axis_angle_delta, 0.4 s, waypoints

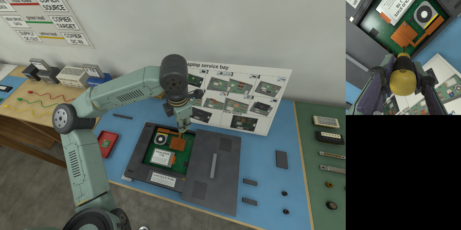R 616 -117 1057, 1 0 -100, 74 67 1, 31. Base. Camera 342 -226 1562, 50 25 -83, 28 -95 -12

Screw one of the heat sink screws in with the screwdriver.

position: 0.2 0.2 -0.2; rotation: 0.00 0.01 -1.00 53.9; gripper: 0.0
